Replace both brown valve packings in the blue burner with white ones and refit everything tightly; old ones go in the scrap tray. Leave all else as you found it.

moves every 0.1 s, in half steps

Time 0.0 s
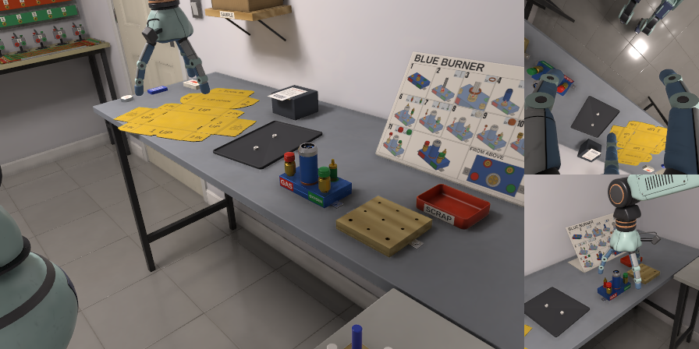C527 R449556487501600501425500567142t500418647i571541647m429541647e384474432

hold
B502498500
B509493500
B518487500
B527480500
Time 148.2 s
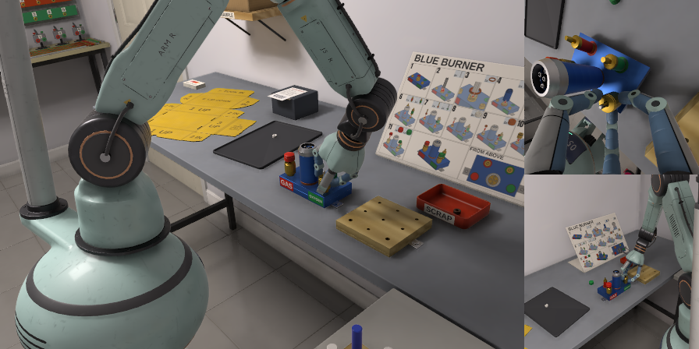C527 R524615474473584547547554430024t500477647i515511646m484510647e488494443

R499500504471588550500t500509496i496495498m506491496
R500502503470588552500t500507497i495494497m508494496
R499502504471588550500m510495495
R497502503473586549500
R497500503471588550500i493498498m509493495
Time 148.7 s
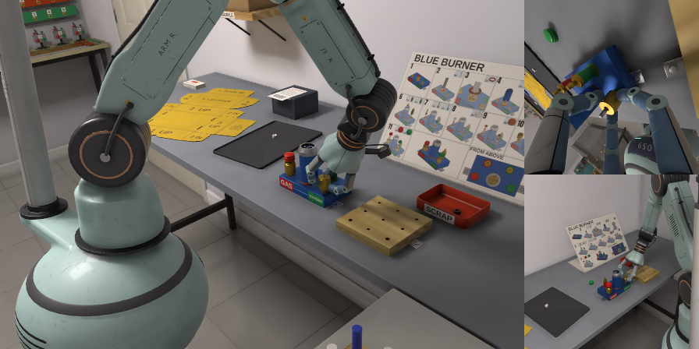C527 R524615474473584547449529419023t500480646i518506645m483511647e489494443

R499500504471588550500t500505498i492501498
R499502504471588550500
R499502504471588550500t500503499i490503499m508490495
R499500504473588551500
R499500504473586551500
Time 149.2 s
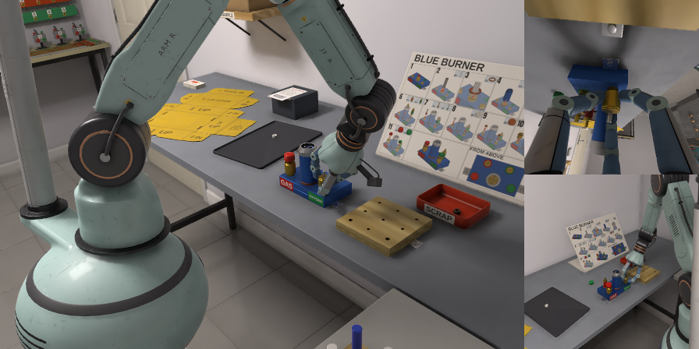C527 R523616474473584547405483475024t500481645i518510646m482510648e489494443

R500500503474580547500
R501498501482552530500i491497496m510493494
Rt500501500i495497497m508495496
hold
R500500500501500501500m509495496
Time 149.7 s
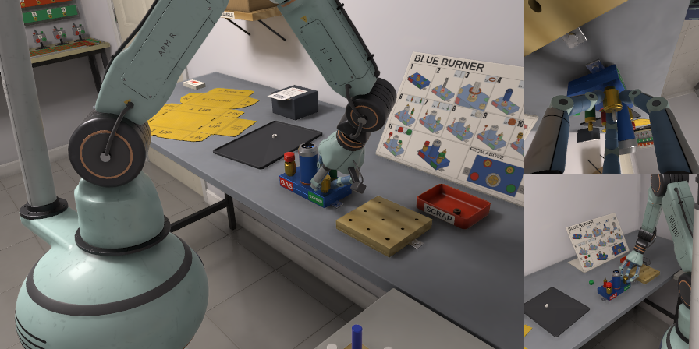C527 R523615474472584547409461516025t500479646i517511647m483510647e489494443

Rt500501500i496498499m507496497
R501500499501498499500t500501500i498499500m502499499
R501500499501496499500t500499500i501501500m499500500
R501500499504492496500t500497500i503501500m497501500
R501500499505484491500t500495500i504502500m496502500
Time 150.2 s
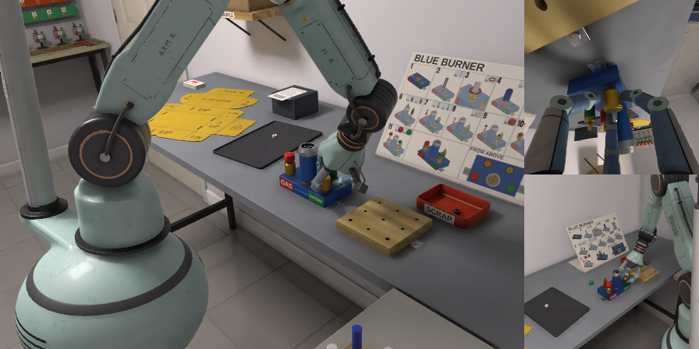C527 R524615474472584547408463511029t500477646i519513647m480511648e489494443

R500500497510470484500t500493501i507503500m492504499
R500500500515454476500t500496501i506502500
R500500500522436463500t500497500m497502499
R500500500527422454500t500499500
R500500500529416453500
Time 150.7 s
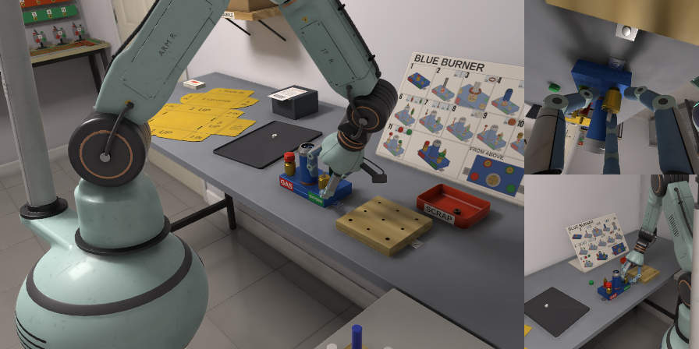C527 R524615474472584547411496455042t500472646i525515647m475515647e489494443

R500500500530412451500
R500500500529412450500
R500500500529412450500i500499500
R500500500530414451500
R500502500530414451500
